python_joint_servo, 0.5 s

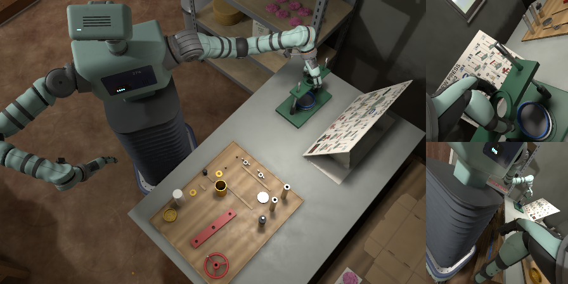R joints 60 80 -65 120 148 -77 -38, 311 -200 177, -27 0 -96, -25 97 7, 81, tips 13 -10 103, 18 89 104, 3 90 105. L joints -14 45 70 91 97 -109 1, 200 708 184, 0 5 -100, -97 -25 -1, 58, tips 12 -3 104, 17 -73 105, 4 -74 105. Torso joints 251. Base. Camera 976 129 1447, -44 8 -89, 28 96 -6
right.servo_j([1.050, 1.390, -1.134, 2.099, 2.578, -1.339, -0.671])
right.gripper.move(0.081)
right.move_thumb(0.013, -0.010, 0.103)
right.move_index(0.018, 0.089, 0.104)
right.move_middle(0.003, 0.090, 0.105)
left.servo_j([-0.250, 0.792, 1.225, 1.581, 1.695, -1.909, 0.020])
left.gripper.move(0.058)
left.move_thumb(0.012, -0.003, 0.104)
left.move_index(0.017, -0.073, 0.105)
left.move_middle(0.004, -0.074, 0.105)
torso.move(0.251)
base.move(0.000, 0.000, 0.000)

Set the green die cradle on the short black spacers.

right.servo_j([1.051, 1.392, -1.133, 2.102, 2.580, -1.339, -0.670])
left.servo_j([-0.168, 0.654, 1.201, 1.513, 1.528, -1.792, -0.188])
left.gripper.move(0.043)
left.move_thumb(0.012, -0.025, 0.103)
left.move_index(0.017, -0.058, 0.103)
left.move_middle(0.005, -0.065, 0.104)
